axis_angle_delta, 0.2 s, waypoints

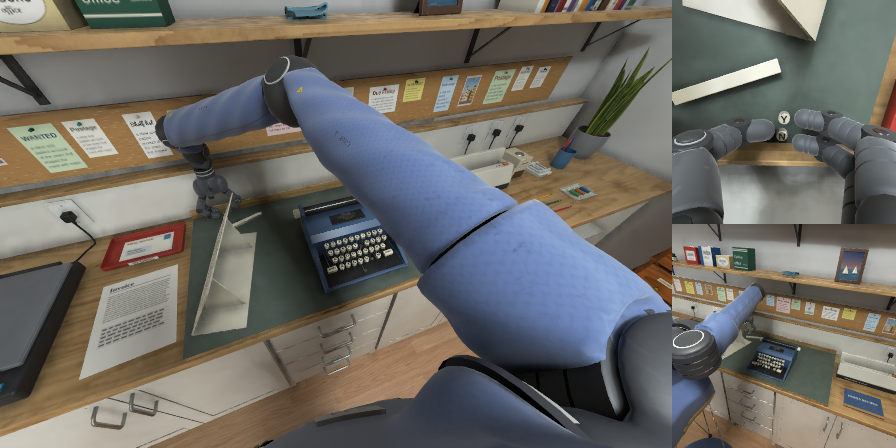R 933 154 49, -1 0 -100, 3 100 0, 20, tips 0 -22 158, 15 20 160, -15 20 160. Base. Head -20 45. Camera 135 -29 683, 66 -24 -71, -34 -94 0

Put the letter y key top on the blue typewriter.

position: 0.6 0.0 -1.6; rotation: 0.18 -0.98 -0.01 0.2; thumb: 0.0 0.0 0.0; index: 0.0 0.0 0.0; middle: 0.0 0.0 0.0
base: 0.0 0.0 0.0
head: 0.1 0.0
